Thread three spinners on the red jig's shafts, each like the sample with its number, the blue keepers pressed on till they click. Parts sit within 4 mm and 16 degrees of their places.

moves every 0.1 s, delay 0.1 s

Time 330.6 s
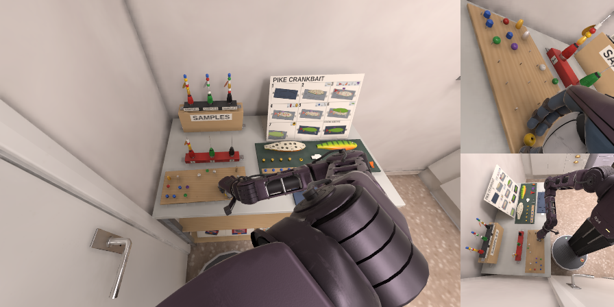C554 R496660318500600500436500577020t513523605i520556605m505555605r491534555l482533550e574592306 E466554

Rt500505500i500494500m500495500
Rt500505500i500495500m500495500
Rt500503499i500498499m500499499
Rt500504498r500500498l500500498
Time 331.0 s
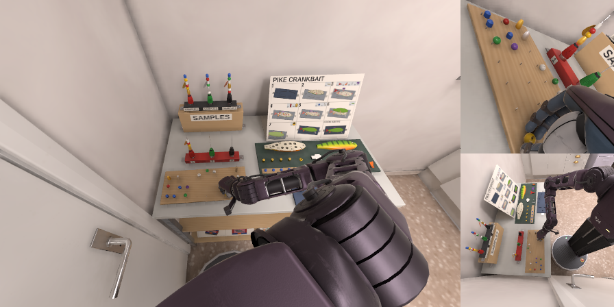C554 R496660318500600500436500577010t513527605i520550606m505550605r491534555l482533550e574592306 E466554

Rt500506498i500497499m500498499
Rr500500497
Rl501500498
Ri499497499
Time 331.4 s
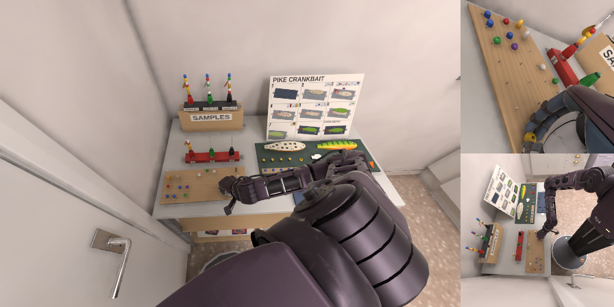C554 R496660318500600500436500577007t512529604i520549605m505549605r491534553l482533548e574592306 E466554

Rt501505499
R498499499r500501499
hold
R498499500
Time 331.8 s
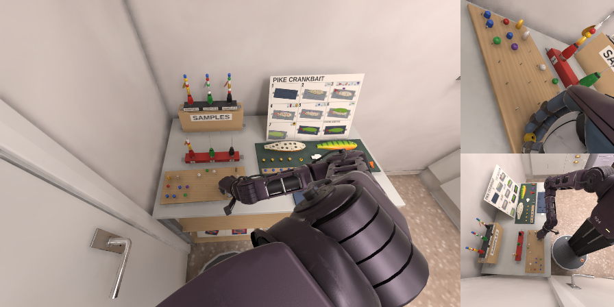C554 R496660318500600500436500577007t512529604i520548605m505548605r492534552l482533547e574592306 E466554

R498499500
R497499500
R497498499
R498497499
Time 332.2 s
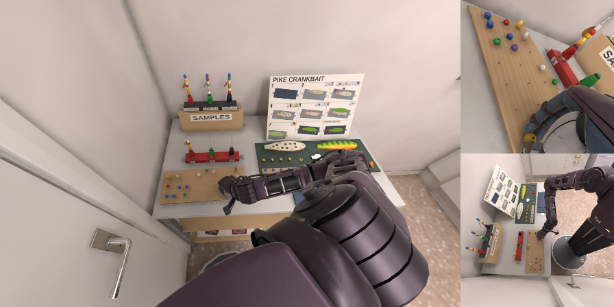C554 R495660318500600500436500577007t512529604i520548605m505548605r492535551l482533547e574593306 E466554

R499496500
R500496500
R500497499
R499498499t502504499m500498499
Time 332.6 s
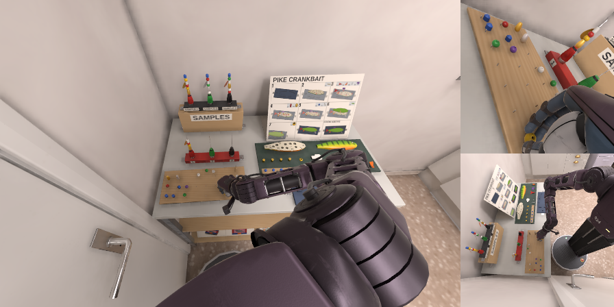C554 R495658318500600500436500577006t512529604i520548605m505548605r492535551l482533547e574592306 E466554

hold
hold
hold
R499494500
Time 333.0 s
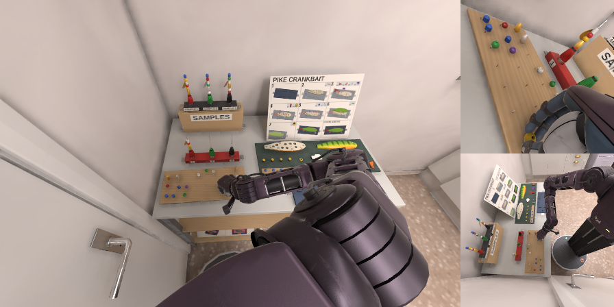C554 R495658318500600500436500577006t513529604i520548605m505548605r492535551l482533547e574592306 E466554

R498485501
R494472506
R489463512
R482460520e490486519
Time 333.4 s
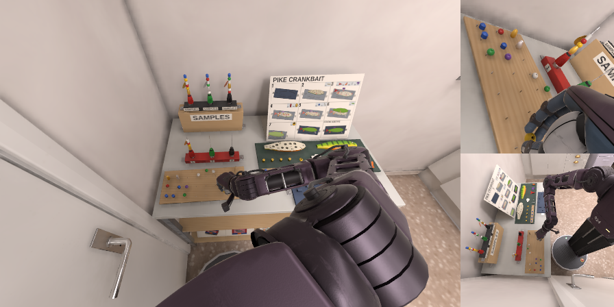C554 R494651319500600500436500577006t513529604i520548605m505548605r492535551l482533547e574589308 E466554

R475461527
R470464532
R468467535
R468469536
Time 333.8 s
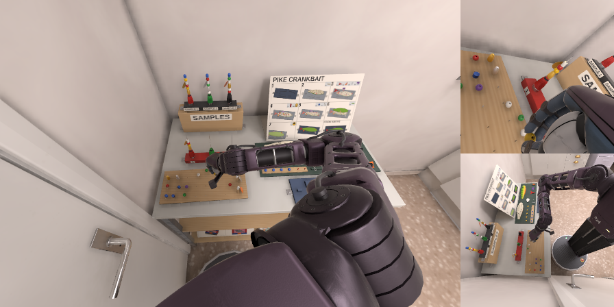C554 R485635330500600500436500577006t513529604i520548605m505548605r492535551l482533547e567585316 E466554

R467471537
R466475537
R466478537e466487518
R467482537e468483517
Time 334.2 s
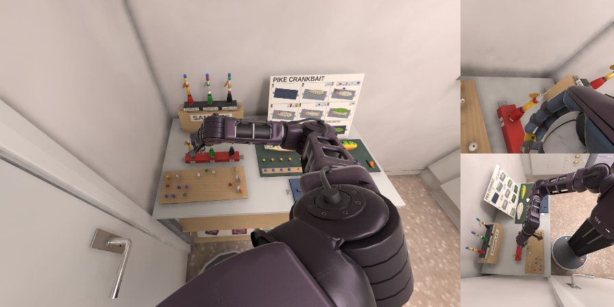C554 R471623346500600500436500577006t513529604i520548605m505548605r492535551l482533547e553584324 E466554

R470487534e469488512
R477493525e476494507
R486497514
R494499506
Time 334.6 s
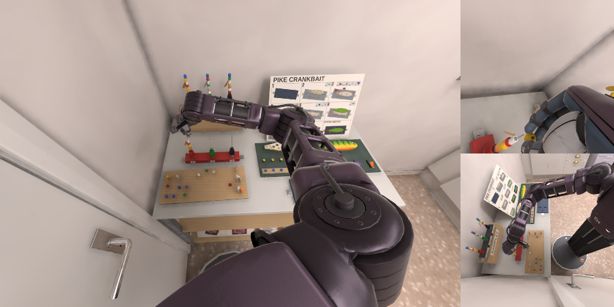C554 R458617360500600499436501577006t513529604i520548605m505548605r492535551l482533547e540578329 E466554

hold
hold
hold
hold
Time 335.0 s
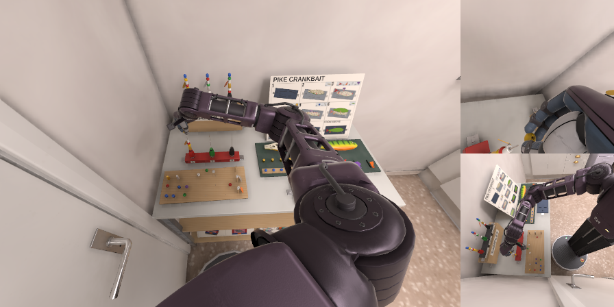C554 R456617362500600500436500577006t513529604i520548605m505548605r492535551l482533547e538578330 E466554

hold
R500500498
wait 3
R500505498
R500510498
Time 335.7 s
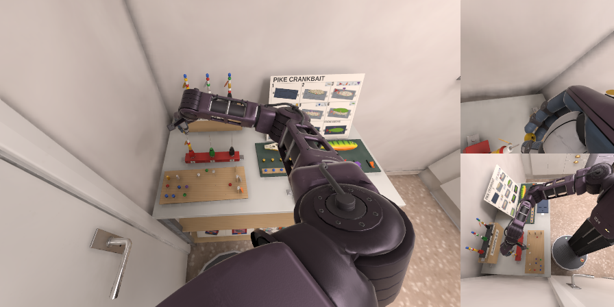C554 R457617362500600500436500577006t513529604i520548605m505548605r492535551l482533547e538578330 E466554

R500509498
R499506498
R499506499
R500506499
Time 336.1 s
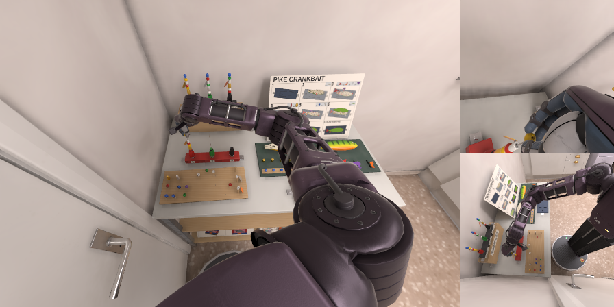C554 R456621362500600500436500577006t513529604i520548605m505548605r492535551l482533547e538580329 E466554

R500506499
R500507499
R500508498
R499508498
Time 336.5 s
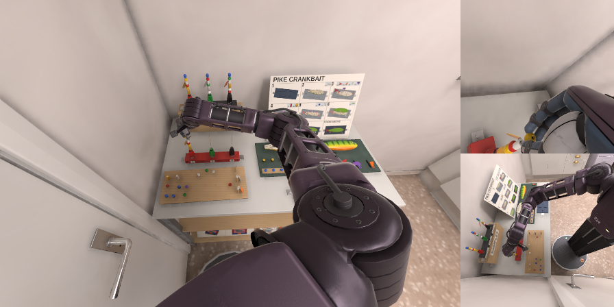C554 R457624362500600500436500577006t513529604i520548605m505548604r492535551l482533547e538581328 E466554

R499505499t500504499i500499500
hold
hold
hold
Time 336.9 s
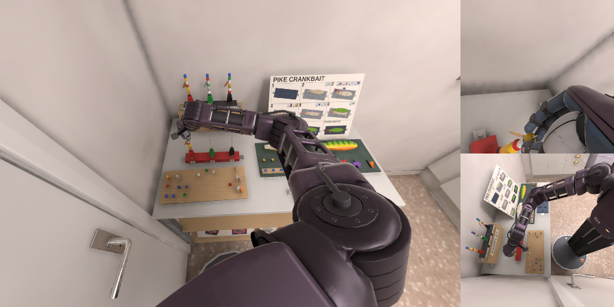C554 R457626362500600500436500577006t513529604i520548605m505548604r492535551l482533547e538582328 E466554

hold
hold
hold
hold
R499498499t500502500m500499500
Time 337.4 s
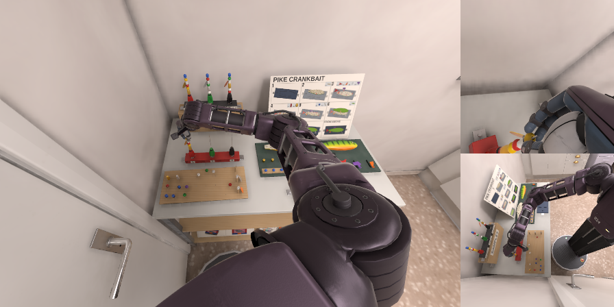C554 R457626362500600500436500577006t513529604i520548605m505548604r492535551l482533547e538582328 E466554

R499497499t499500500i500499500m500499500
R500496499t500498500i500502500m500502500
R500495499t500496500i500505500m500505500
R499487496500499500500t501495500i500508500m500507500r500500501l500500501
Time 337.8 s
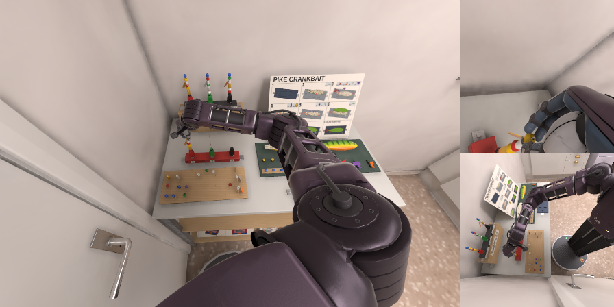C554 R457625362500600500436500577009t512527605i520549605m505549605r492535551l482533547e538582328 E466554

R496480491500497500500t500496500i500506500r500500502
R490483475500496500500t500498500r500499503
R483492459500495500500l500500501e494496502
R480507452500494500500r500500502l500500501e490501500
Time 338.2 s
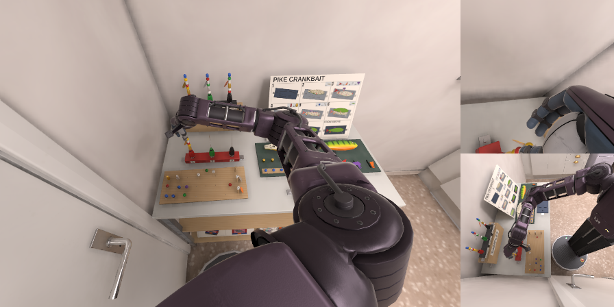C554 R454619355500600500433500574019t513523605i520556605m505555605r492534554l482533548e537580329 E466554

R480520452500493500500r500500501l500500501e488511496
R481530455499493500500r500500501l500500501e486519491
R482534457499493500500l500500501e486523488
R483536459500494500500e486523487
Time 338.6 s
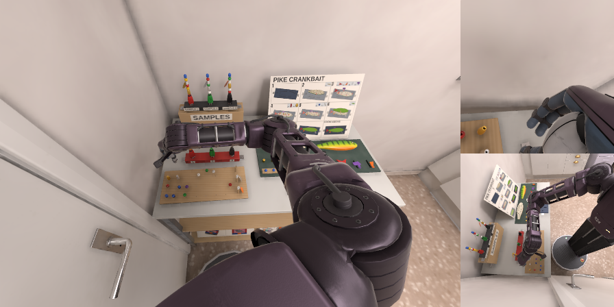C554 R446629336500600500426500567020t512523605i520556605m505555605r492534555l482533549e532585327 E466554

R484538461500494500500
R486537465500494500500
R488536470500494500500
R492527481500496501500
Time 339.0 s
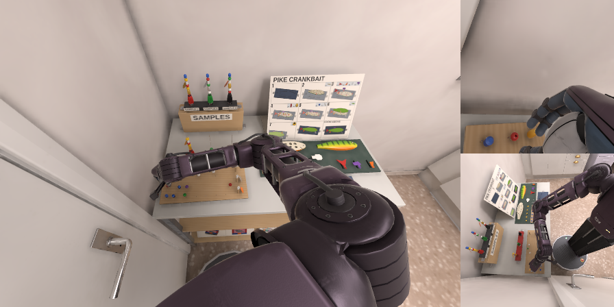C554 R439645320500600500420500560020t512523605i520556605m505555605r492534555l482533549e525595321 E466554

R496518490
R499509496
hold
hold
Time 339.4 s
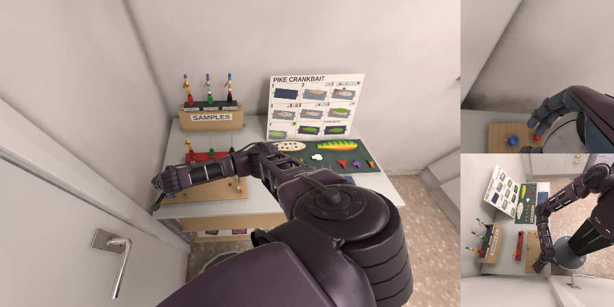C554 R438652316499600500418500558020t512523605i520556605m505555605r492534555l482533549e524599317 E466554

hold
R498504498
R497509497
R496515497
R496518498
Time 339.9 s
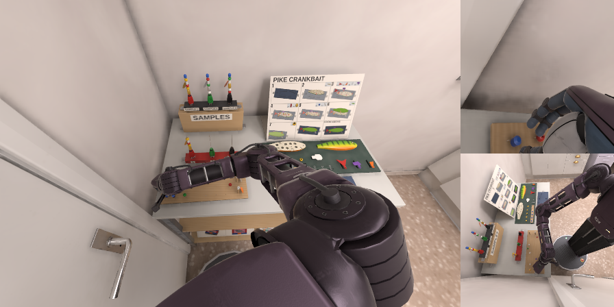C554 R437654316499600500418500558020t512523605i520556605m505555605r492534555l482533549e523600316 E466554

R498515498
R499510498
hold
hold
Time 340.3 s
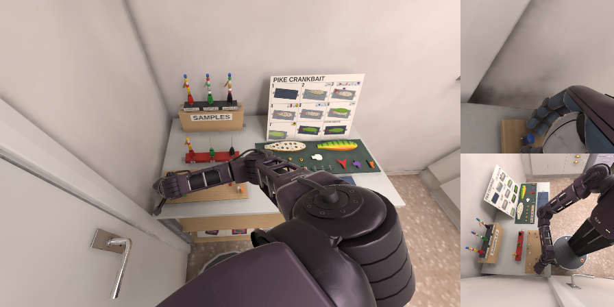C554 R436660315499600500418500558020t512523605i520556605m505555605r492534555l482533549e522603314 E466554

hold
Rt500506500i500495500m500496501
hold
Rt500506500i500494500m500495500
Rt500504500i500496500
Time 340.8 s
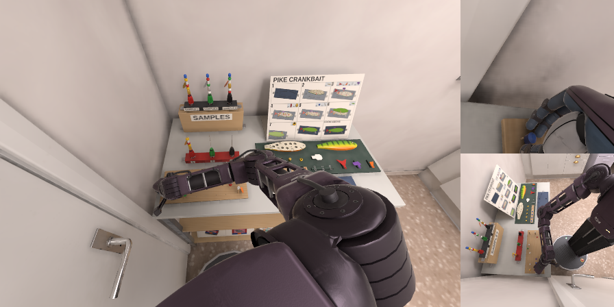C554 R436660315499600500418500558013t513527605i520552606m505553606r492534555l482533549e522603313 E466554

Rt500505499i499497500m500497499r500500499
Rt500503500i500497500m500497500r500500501
Rt500504498i499498499m500498499r500500499
Rr500500498l501500499
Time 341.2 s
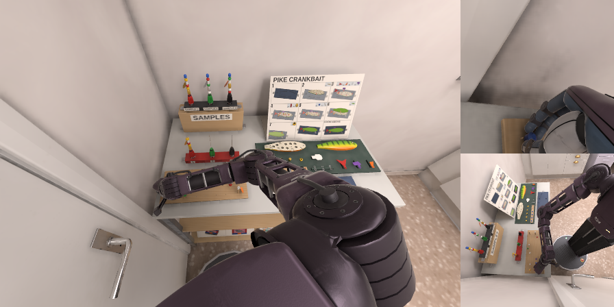C554 R436660315499600500418500558007t513530605i520549606m505550605r492534555l482533549e522603313 E466554

Rt501506498i499497499m500497499l501500498
Rr500500498
Rr500501498l500500498
R499499499
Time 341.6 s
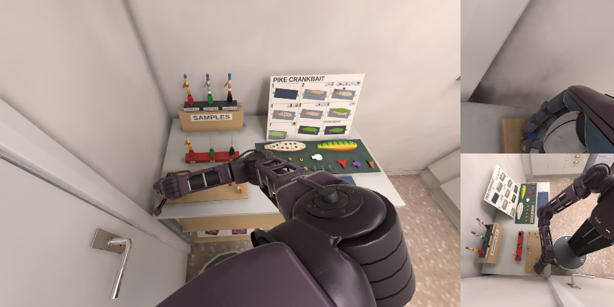C554 R436660315499600500418500558005t513531604i520548606m505549605r492534553l482533548e522603313 E466554

R499496499
R500492499
R502484504e502490510
R505474512
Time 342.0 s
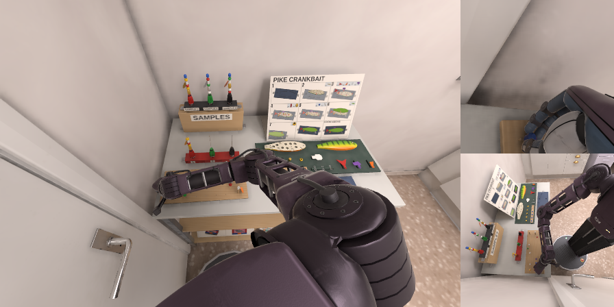C554 R437658315499600500418500558005t513531604i520548606m505549606r492535552l482533547e522602314 E466554

R509467521500499499500
R513463527
R514462531
R515463533t500505499
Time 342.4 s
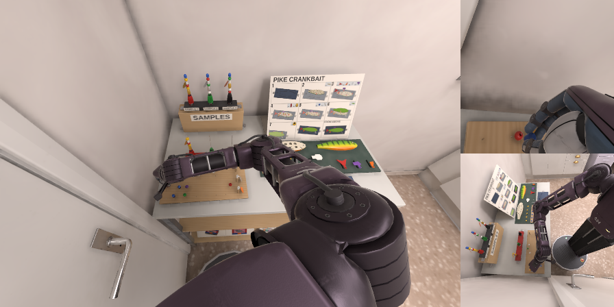C554 R440645324500600500418500557005t513531604i520548606m505549606r492535552l482533547e527594321 E466554

R515464534
R515465535
R516467536
R517469538e516474510
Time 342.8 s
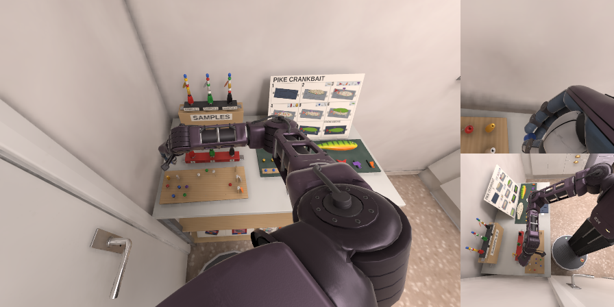C554 R447629339500600500418500557005t513531605i520548606m505549606r492535552l482533547e534583328 E466554

R517473538e514476508
R516480536
R513487529
R509494520
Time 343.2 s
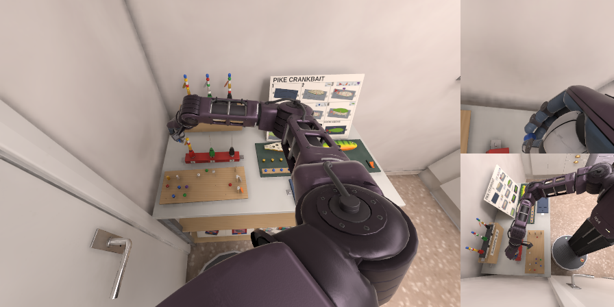C554 R454619356500600500418500557005t513531605i520548606m505549606r492535552l482533547e540574331 E466554

R505498511
R502499503
hold
hold
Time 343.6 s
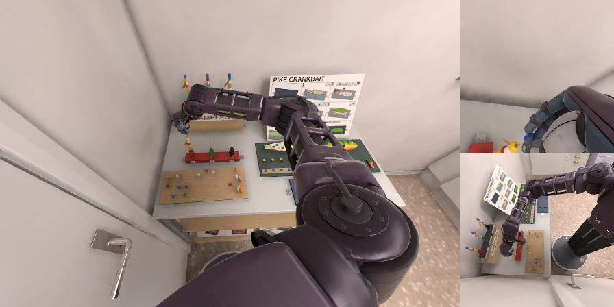C554 R457617362500600500418500557005t513531605i520548606m505549606r492535552l482533547e541573331 E466554

hold
hold
hold
R500500498
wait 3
R499505499
R500510499
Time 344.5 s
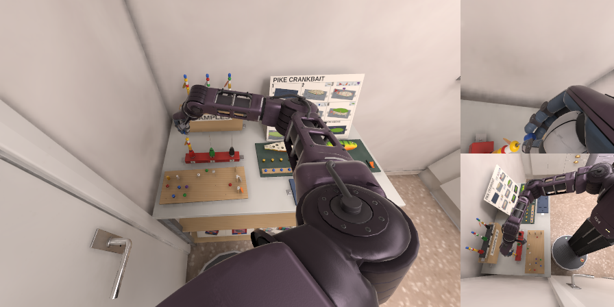C554 R457617362500600500418500557005t513531605i520548606m505549606r492535552l482533547e541573331 E466554

R500509499
R500506499
R499506498
R499505498
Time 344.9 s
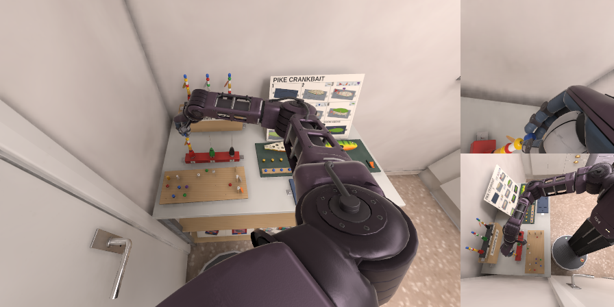C554 R457621362500600500418500557005t513531605i520548606m505549606r492535552l482533547e541574331 E466554

R500503499
R500502499
hold
hold
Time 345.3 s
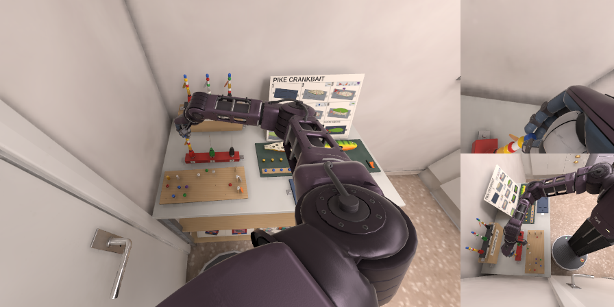C554 R457623362500600500418500557005t513530605i520548606m505549606r492535552l482533547e541575331 E466554

Rt500504499i500498500
Rt500501500i500499500m500499500
Rt500499500i500501500m500501500
Rt500497500i500504500m500504500
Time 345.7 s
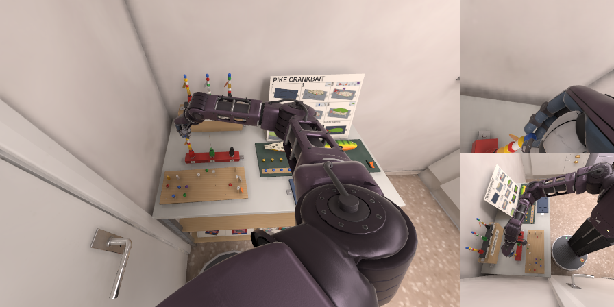C554 R457623362500600500418500557006t512530605i520548606m505549606r492535552l482533547e541575331 E466554

Rt500495500i500506500m500506500
Rt500493500i500507500m500508500r500500501l500500501
Rt500495500m500504500r500500502
Ri500502500m500501500
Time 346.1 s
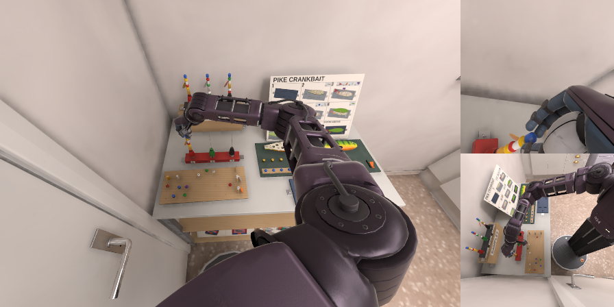C554 R457623362500600500418500557016t512525605i520553606m505554606r492535552l482533547e541575330 E466554

Rr500500502l500500501
Rl500500501
R499499498t500501500l500500501
R497499495497501503500r500499501l500500501
R495498490493501506500
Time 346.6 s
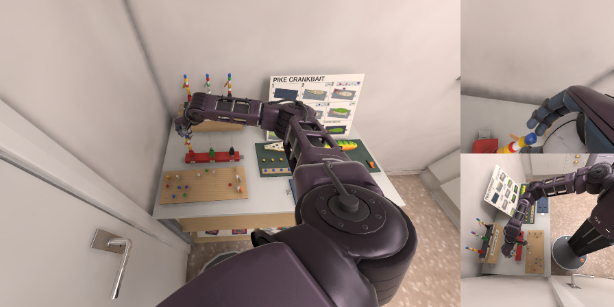C554 R456623361500600499418500557020t512523605i520555606m505555606r492535554l482533549e541575330 E466554

R497498484490500506500l501500501
R499499480490499507500
R501504483491500507500
R503509489491500506500
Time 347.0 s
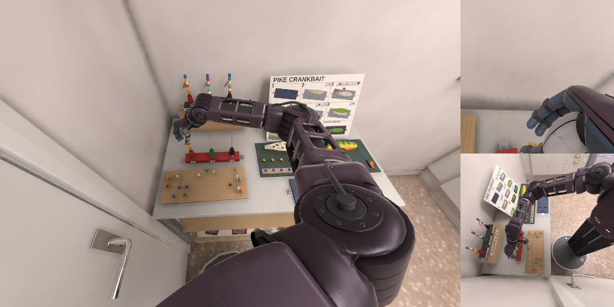C554 R455623355490598486418500557019t512524605i520555606m505555606r492534555l482533550e543577330 E466554

R502509495494500504500
R500507498
R499505499
R500505498
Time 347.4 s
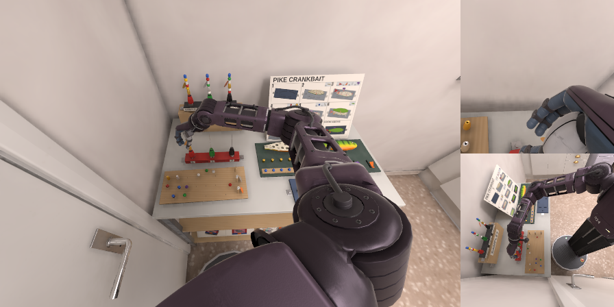C554 R456626353485597479418500558019t512524605i520555606m505555606r492534555l482533550e545579328 E466554

R500506498
R500509499
R500511499
R501512498
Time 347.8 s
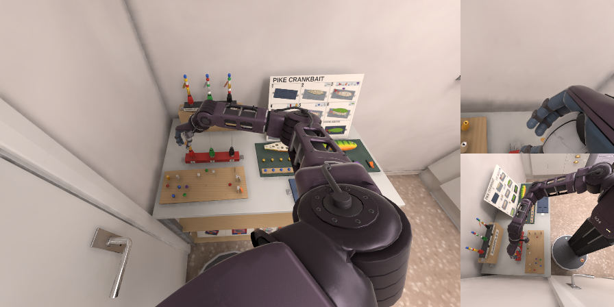C554 R455627354484597480418498557019t512524605i520555606m505555606r492533555l482533550e545580329 E466554

Rr500501501
hold
hold
R500505498
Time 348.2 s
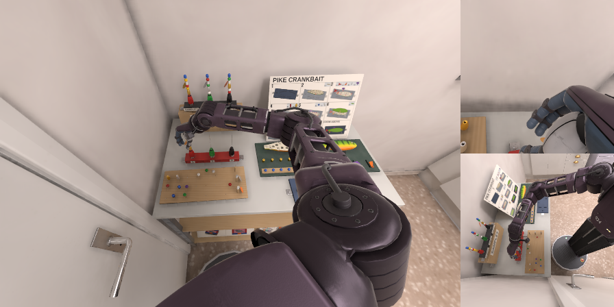C554 R455627354484597482418497557019t512524605i520555606m505555606r492534555l482533550e545580329 E466554

R500499499
R498491501501500497500
R497484505505500495500
R496487511508500494500e491488506
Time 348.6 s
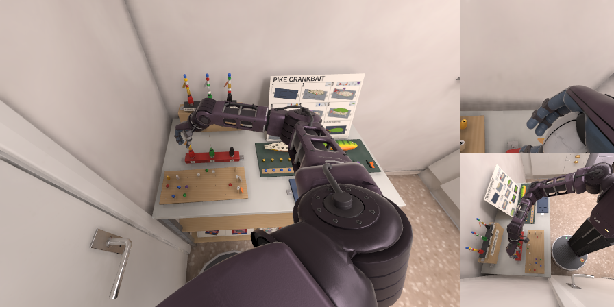C554 R456625354487598483418499557019t512524605i520555606m505555606r492534556l482533550e545579328 E466554

R498495517510500493500
R501501516510500492500
R504502511509500493500
R504501505506500496500
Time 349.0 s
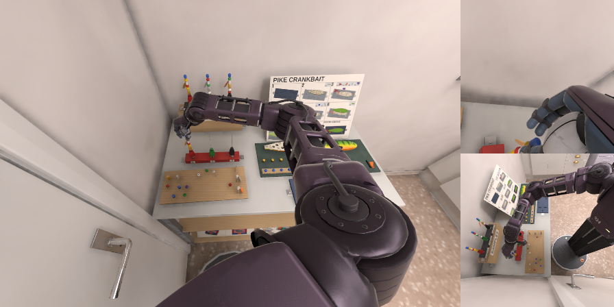C554 R456623361498600496418500557019t512524605i520555606m505555606r492534556l482533550e541576330 E466554

hold
hold
hold
Rt500507500i500493500m500494500
hold
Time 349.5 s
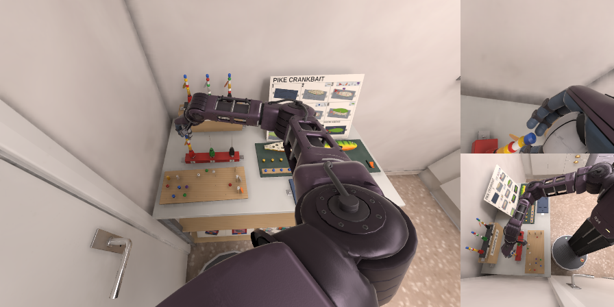C554 R457623362500600500418500557019t512524605i520555606m505555606r492534556l482533550e541575331 E466554

Ri500493500m500494500
Rt500503499i500497499m500499499
Rt501505498i499498499m500499499r500500498l500500499
R499499499t500504499i500498499m500498500r500499500l500500501
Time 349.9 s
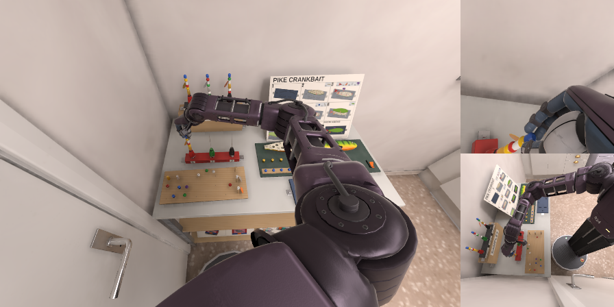C554 R457624362500600500418500557007t512529605i520548606m505550605r492534556l482533550e541575331 E466554

R499498499t500505499i499497500m500498500r500500499l500499500
R499497499t500506498i500496499r500500498l500500499
R499497499m500499499l500500498
R499497499t501506498i500497499r500500498
Ri499498499r500500498l500500498
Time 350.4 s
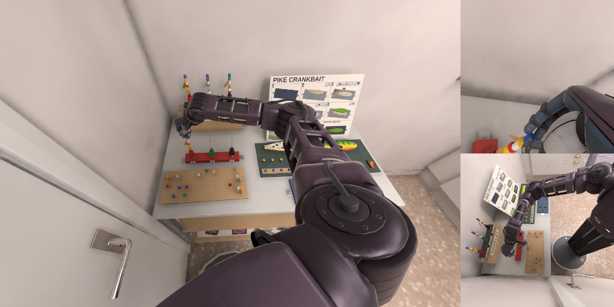C554 R457623362500600500418500557006t512529605i520547605m505548605r492534554l482533549e541575330 E466554

Rl500501498
hold
Rt500504499i500499500
R500498499t500501500l500499501
R500497499t500499500i500501500m500501500r500500501l500499501
R500496499t500497500i500503500m500504500
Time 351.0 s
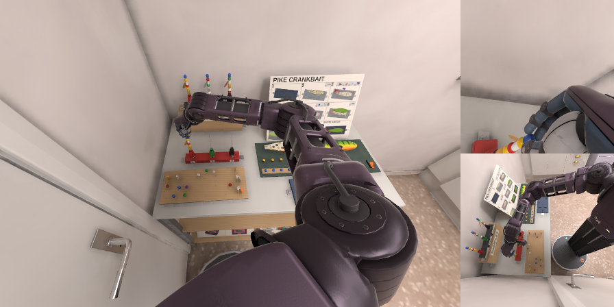C554 R457623362500600500418500557007t512528605i520548606m505548605r492534552l482534547e541575331 E466554

R500495498t500495500i500505500m500506500
R502490494500501499500i500507500m500506501r500500501l500500501
R505485487500502499500r500500502
R512490472500502500500l501500501
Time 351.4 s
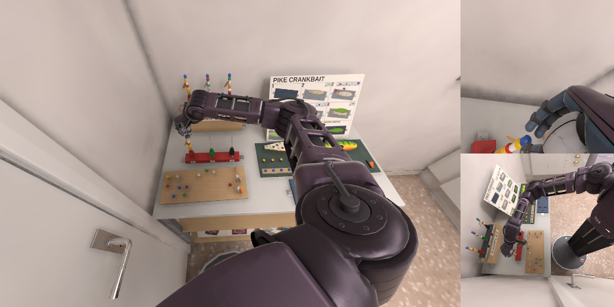C554 R457620361500600500418500558016t512524605i520552606m505553605r492534553l482533548e541574331 E466554

R518501460500502500500m500501500r500500502l501500501
R519519459500502500500l501500501
R516535464500503500500l500500501
R510547475l500500501
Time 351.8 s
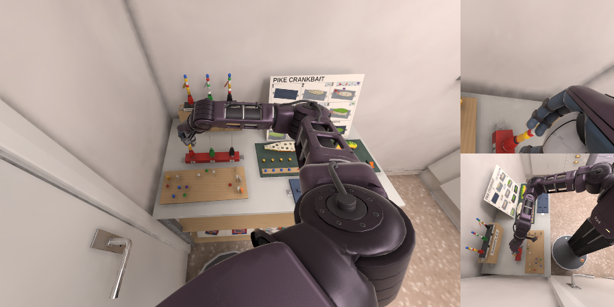C554 R463621348500600500420499561019t512523605i520555605m505555605r492534555l482533549e550576329 E466554

R505553485500502499500e502523489
R502551492500502499500e498521491
R501545496500502500500e496519491
R501533498
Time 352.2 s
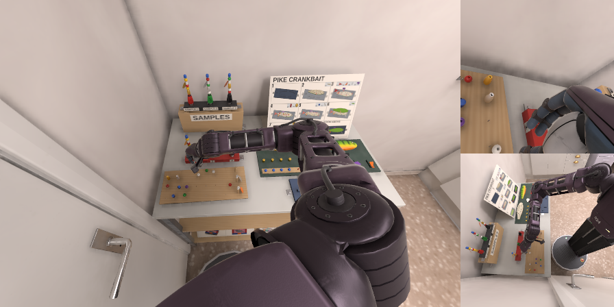C554 R467642341500600500423500563019t512523605i520555605m505555605r492534555l482533550e551585324 E466554

R500521498500501500500
R500510498
hold
hold
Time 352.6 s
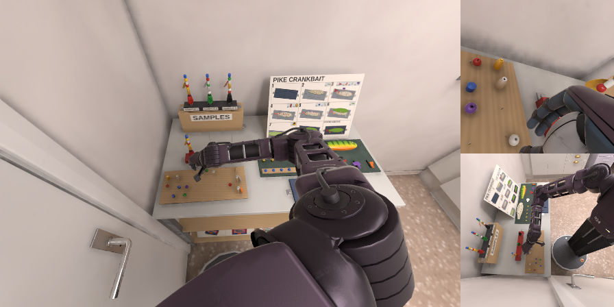C554 R467652340500600500424500565019t512523605i520555605m505555605r492534555l482533550e550590321 E466554

hold
hold
hold
R500499500
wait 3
